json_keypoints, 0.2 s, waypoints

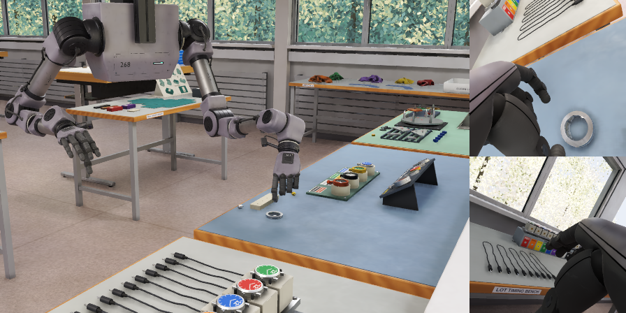R 363 -300 190, 61 13 -78, 79 -16 59, 96, tips 15 -12 123, 26 105 124, 5 106 125, -16 106 122, -40 102 103. L 597 186 59, 0 0 -100, -69 72 0, 36, tips 15 -12 114, 24 -81 115, 5 -44 74, -11 -40 66, -27 -38 59. Base. Camera 1738 -786 563, -79 56 -24, 58 82 1
{"right": {"points": [290.4, -315.9, 283.6, 317.4, -291.2, 155.5, 409.3, -309.4, 223.8], "thumb": [15.0, -12.1, 123.1], "index": [25.9, 105.4, 124.4], "middle": [5.0, 106.3, 125.3], "ring": [-16.1, 106.2, 121.7], "little": [-39.7, 102.0, 103.2]}, "left": {"points": [596.8, 186.9, 179.5, 577.5, 206.6, 59.4, 616.1, 166.4, 59.5], "thumb": [15.4, -11.6, 113.9], "index": [23.9, -81.2, 114.6], "middle": [5.0, -43.6, 74.1], "ring": [-11.3, -39.7, 65.7], "little": [-27.1, -37.7, 59.0]}, "base": [0.0, 0.0, 0.000]}

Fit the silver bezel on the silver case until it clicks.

{"right": {"points": [290.4, -315.8, 283.6, 317.4, -291.1, 155.4, 409.3, -309.2, 223.8], "thumb": [15.0, -12.0, 123.1]}, "left": {"points": [596.9, 187.7, 178.8, 577.8, 207.2, 58.7, 616.2, 167.2, 58.9], "thumb": [15.5, -11.5, 113.9], "index": [24.1, -81.1, 114.7], "middle": [5.0, -43.6, 74.2], "ring": [-11.5, -40.2, 65.2], "little": [-27.1, -37.7, 59.1]}, "base": [-0.1, 0.0, 0.000]}
